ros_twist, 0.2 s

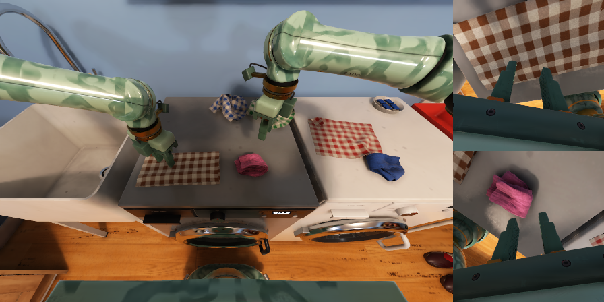R 479 -109 996, 0 1 -100, 83 -55 -1, 29. L 434 188 917, -1 -1 -100, -43 -90 1, 34. Base. Head 0 52. Camera 170 0 1297, 62 0 -78, 0 -100 0

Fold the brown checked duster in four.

right_twist: {linear: {x: 0.000, y: 0.000, z: 0.000}, angular: {x: 0.00, y: 0.00, z: 0.00}}
right_gripper: {position: 0.029}
left_twist: {linear: {x: 0.018, y: -0.040, z: -0.052}, angular: {x: 0.01, y: 0.01, z: 0.63}}
left_gripper: {position: 0.034}
cmd_vel: {linear: {x: 0.000, y: 0.000}, angular: {z: 0.00}}
head: {pan: 0.00, tilt: 0.00}
